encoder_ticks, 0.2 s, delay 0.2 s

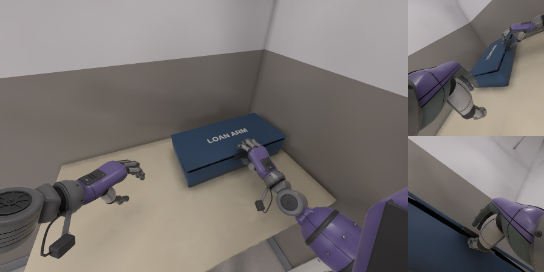R joints 3 35 1 113 -105 -13 137, 491 -299 876, 85 5 -53, 53 3 85, 28, tips 15 27 124, 21 69 125, 4 69 125, -13 70 122. L joints 141 51 -144 130 -12 -23 106, 450 79 922, 23 -25 -94, -63 70 -34, 50, tips 15 -14 124, 21 -79 125, 4 -79 125, -13 -79 122. Torso joints 420. Base. Head -20 41. Camera 169 -29 1309, 70 -26 -66, -34 -94 0
2080,2446,2058,3332,856,1900,3602,28,15,27,124,21,69,125,4,69,125,-13,70,122,3649,2632,404,3530,1913,1786,3251,50,15,-14,124,21,-79,125,4,-79,125,-13,-79,122,420,0,0,2048,1819,2519

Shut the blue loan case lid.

2084,2464,2033,3314,839,1871,3628,29,15,24,125,21,69,125,4,69,125,-13,70,122,3649,2632,404,3530,1913,1786,3251,50,15,-14,124,21,-79,125,4,-79,125,-13,-79,122,420,0,0,2048,1820,2520
